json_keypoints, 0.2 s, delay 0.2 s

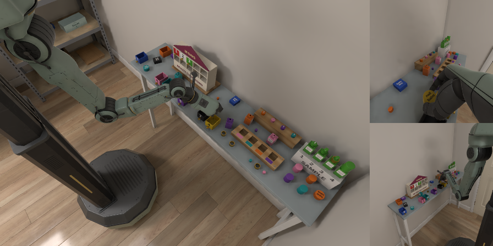R 620 -306 84, 49 13 -86, 25 -97 0, 18, tips 19 30 149, 20 83 150, 8 53 77, -13 50 69. Base. Camera 72 -767 1008, 34 44 -83, 77 -63 -2
{"arm": {"points": [562.0, -320.8, 188.2, 615.6, -287.0, 84.4, 625.3, -324.3, 84.5], "thumb": [19.3, 30.5, 148.5], "index": [19.9, 83.1, 149.5], "middle": [8.2, 53.0, 76.9], "ring": [-13.3, 49.8, 69.2]}, "base": [0.0, 0.0, 0.000]}

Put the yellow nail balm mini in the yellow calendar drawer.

{"arm": {"points": [525.8, -343.8, 189.2, 584.2, -325.7, 85.2, 586.7, -349.4, 85.2], "thumb": [19.8, 40.2, 146.6], "index": [20.9, 73.5, 147.7], "middle": [8.2, 53.8, 75.9], "ring": [-13.3, 52.3, 67.2]}}
